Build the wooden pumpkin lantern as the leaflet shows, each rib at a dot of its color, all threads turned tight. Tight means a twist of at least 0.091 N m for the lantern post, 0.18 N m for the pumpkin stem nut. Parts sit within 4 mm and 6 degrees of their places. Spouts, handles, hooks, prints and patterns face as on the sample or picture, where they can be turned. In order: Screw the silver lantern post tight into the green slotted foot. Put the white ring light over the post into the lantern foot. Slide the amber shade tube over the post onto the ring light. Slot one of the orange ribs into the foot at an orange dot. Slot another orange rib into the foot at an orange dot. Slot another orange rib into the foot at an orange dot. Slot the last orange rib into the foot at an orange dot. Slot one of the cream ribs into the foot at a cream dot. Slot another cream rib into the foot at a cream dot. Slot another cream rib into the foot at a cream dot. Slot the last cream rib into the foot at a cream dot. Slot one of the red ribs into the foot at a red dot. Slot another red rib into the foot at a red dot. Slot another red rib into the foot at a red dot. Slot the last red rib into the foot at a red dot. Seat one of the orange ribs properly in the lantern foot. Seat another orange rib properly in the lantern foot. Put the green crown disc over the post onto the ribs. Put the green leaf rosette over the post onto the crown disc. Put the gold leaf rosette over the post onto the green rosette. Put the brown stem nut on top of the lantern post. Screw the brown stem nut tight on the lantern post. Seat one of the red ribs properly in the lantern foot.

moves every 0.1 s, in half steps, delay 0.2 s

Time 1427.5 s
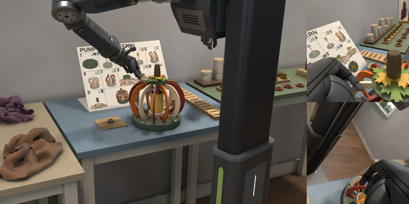C520 R562595664500600499456499410020t514517590i514562591m505537562r492534555l482533550e638525678 L487619643550587499487506401006t512474604i513447605m505464562r492466556l482467550e434539568

L501498496
L501498496
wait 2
L499510498
L499522498499500498500
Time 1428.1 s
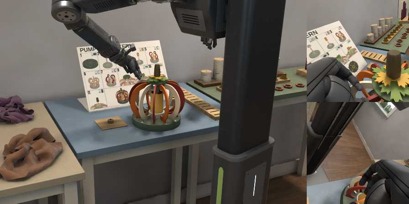C520 R562595663500600499456499410020t514517590i514562591m505537562r492534555l482533550e638525678 L487619643550587499487506401006t512474604i513447605m505464562r492466556l482467550e434539568

L499534498
L499540498
L499536498
L501530498
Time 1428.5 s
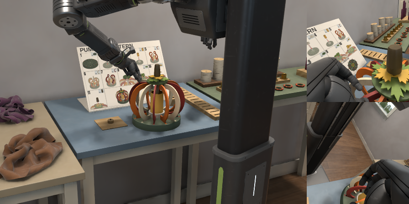C520 R562595663500600499456499410020t514517590i514562591m505537562r492534555l482533550e638525678 L487622643551586498487505401006t512474604i513447605m505464562r492466556l482467551e434543566

hold
hold
hold
L501500498t500497500i500503500
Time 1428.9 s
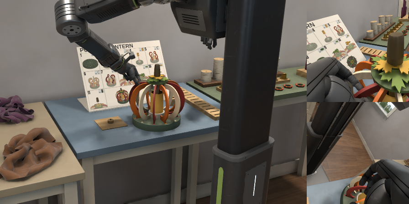C520 R562595663500600499456499410020t514517590i514562591m505537562r492534555l482533550e638525678 L487627643551586498487505401006t512474604i513447605m505464562r492466556l482467551e436549565

Lt501495500i501505500
hold
Lt500495500i500505500
Lt500496500i500505500
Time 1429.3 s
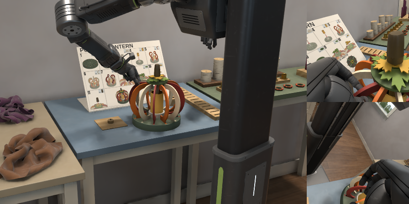C520 R562595663500600499456499410020t514517590i514562591m505537562r492534555l482533550e638525678 L487627643551586498487505401002t513471604i513450605m505464562r492466556l482467551e436549565

Lt500496500i501505500
Lt500497499i501504499l500500499
L501500498t501493497i502508496m500500498r500500498l501500498
Lm500500497
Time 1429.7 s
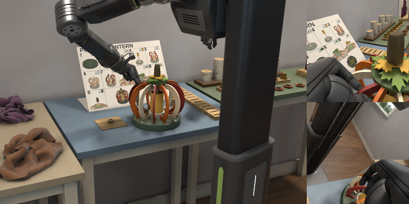C520 R562595663500600499456499410020t514517590i514562591m505537562r492534555l482533550e638525678 L487627643551586498487505401000t513469605i514453606m505464562r492466556l482467550e436549565

L502498501499500502500t501490497i501509497r500500497l501500498
L501496502498500501500m500500497l500500498
L503496503m500500497r500500498l500500498
L503498505496500501500t500492498r500500498l500500498
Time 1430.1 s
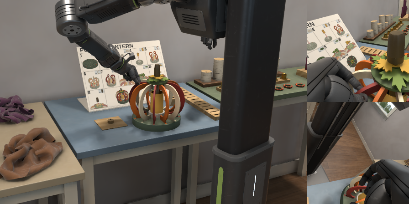C520 R562595663500600499456499410020t514517590i514562591m505537562r492534555l482533550e638525678 L487627644551586498487505401000t513468604i514454606m505464559r492466553l483467548e436549566

L503496505496500501500m500500497r500500498
L503496505495500503500
L503496505495500503500t501491497r500499498l500499498
L503496505496500501500
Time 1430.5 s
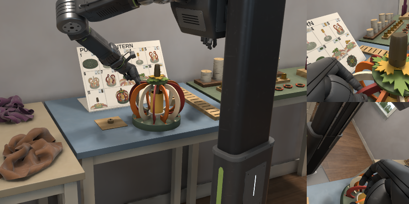C520 R562595663500600499456499410020t514517590i514562591m505537562r492534555l482533550e638525678 L487627645550586496487503401000t512468605i514454606m505464556r492466551l482467546e436548568

Lm500499499
hold
Lr500499499l500499499
hold
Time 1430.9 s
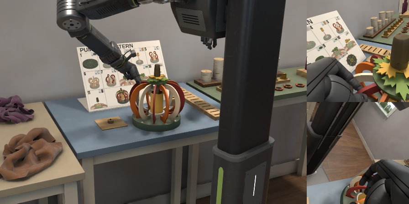C520 R562595663500600499456499410020t514517590i514562591m505537562r492534555l482533550e638525678 L487626646550586494487500401000t513468605i514454606m505463555r492465549l482466544e436546571

hold
Lt501496499i501505499
Lt500501500i500501500r500501501l500501501
Li500499500
Lt500502500i500498500
Lt500502500
Lt500502500i499497500
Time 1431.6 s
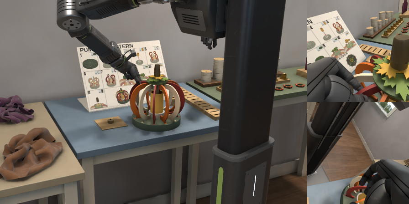C520 R562595663500600499456499410020t514517590i514562591m505537562r492534555l482533550e638525678 L487626646550586494487500401000t512470605i513453606m505463554r492465549l482466544e436546571

Lt500504499i499494499m500501502r500500502l500500501
Li499495499m500502504r500500503l500500503
Lt500503500
Li500499500m500501503r499500503l500500503
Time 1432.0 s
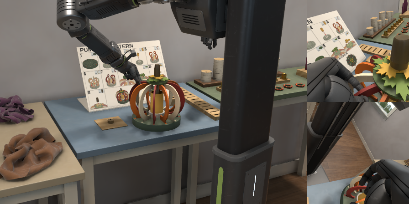C520 R562595663500600499456499410020t514517590i514562591m505537562r492534555l482533550e638525678 L487626646550586494487500401004t512473604i513449606m506463555r492466550l482466545e436546571

Lm500500502r500501503l501501503
Lm500500502
Lm500500502r500500502
hold
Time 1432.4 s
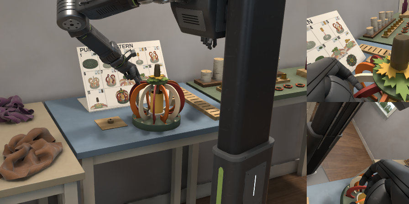C520 R562595663500600499456499410020t514517590i514562591m505537562r492534555l482533550e638525678 L487626646550586494487500401007t512475605i513447605m506465559r492466554l482467549e436546571

hold
Lm500499501
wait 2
L501474498m500499501
L500450494
L495438474
L489440445
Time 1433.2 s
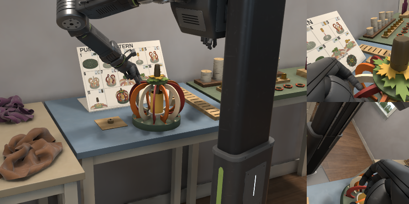C520 R562595663500600499456499410020t514517590i514562591m505537562r492534555l482533550e638525678 L487625646550586494487500401007t512475605i513447605m506464562r492466555l482467550e436545571

L482444410e476456412
L478448383e479466377
L474448366
L472448359
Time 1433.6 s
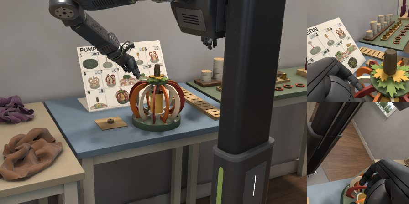C520 R562595664500600499456499410020t514517590i514562591m505537562r492534555l482533550e638525678 L486617640550587494487500401007t512475605i513447605m506463562r492466555l482467550e432536565

L471448354
L471448356498502499500
L472450359
L475452364
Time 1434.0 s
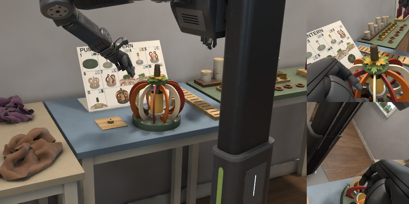C520 R562595663500600499456499410020t514517590i514562591m505537562r492534555l482533550e638524678 L480608616550587494488501401007t512475605i513447605m506463562r492466555l482467550e432532541

L480458384
L485468408
L490480441
hold
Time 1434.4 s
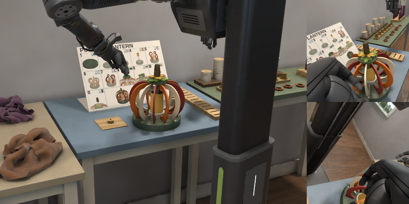C520 R562595663500600499456499410020t514517590i514562591m505537562r492534555l482533550e638524678 L477601598550587494488500401007t512475605i513447605m506463562r492466555l482467550e440528514

hold
hold
L501498496500500500500
hold
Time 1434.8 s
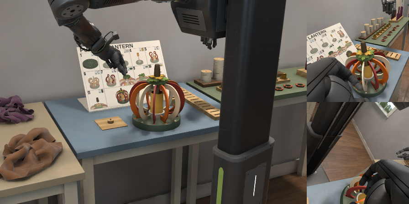C520 R562595663500600499456499410020t514517590i514562591m505537562r492534555l482533550e638524678 L475599591550586494487500401007t512475605i513447605m506463562r492466555l482467550e445526506

hold
hold
hold
hold
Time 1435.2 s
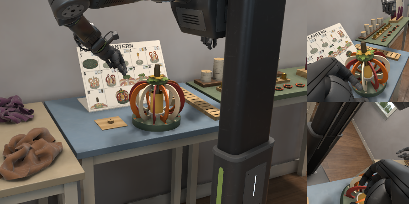C520 R562595663500600499456499410020t514517590i514562591m505537562r492534555l482533550e638524678 L475599591550586494487500401007t512475605i513447605m506463562r492466555l482467550e446526506

L500500500
L500500500
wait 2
Rt499497500i499503500 L501500498t501502500i500498500
Rt498491501i499508501 Lt501507500i500492500
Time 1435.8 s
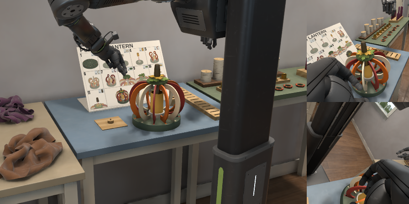C520 R562595663500600499456499410020t514517590i514562591m505537562r492534555l482533550e638524678 L475599591550586494487500401007t512475605i513447605m506463562r492466555l482467550e445526506

Rt499487507i499512507 Lt500513500i500487500
Ri499510507 Lt500517500i500483500
Lt500516500i500484500
hold
hold
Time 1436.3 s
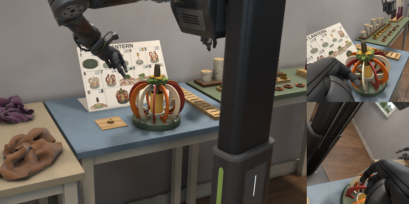C520 R562595663500600499456499410037t513505596i512574597m505537562r492534555l482533550e638524678 L475599591550586494487500401025t513486605i513435606m506463562r492466555l482467550e445526506

hold
hold
hold
hold
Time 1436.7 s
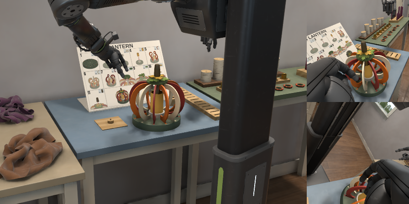C520 R562595663500600499456499410040t513503597i512575599m505537562r492534555l482533550e638524678 L475599591550586494487500401040t513497605i513424606m506463562r492466555l482467550e445526506

hold
hold
hold
hold
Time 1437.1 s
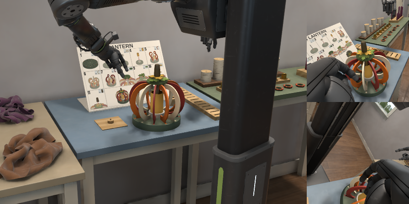C520 R562595663500600499456499410040t513503597i512575599m505537562r492534555l482533550e638524678 L475599591550586494487500401041t513497605i513424606m506463562r492466555l482467550e445526506

hold
hold
hold
hold
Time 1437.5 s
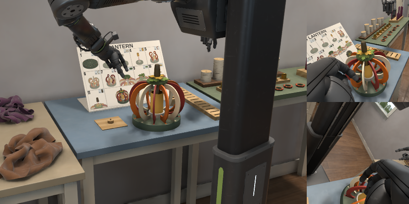C520 R562595663500600499456499410040t513503597i512575599m505537562r492534555l482533550e638524678 L475599591550586494487500401041t513497605i513424606m506463562r492466555l482467550e445526506

done
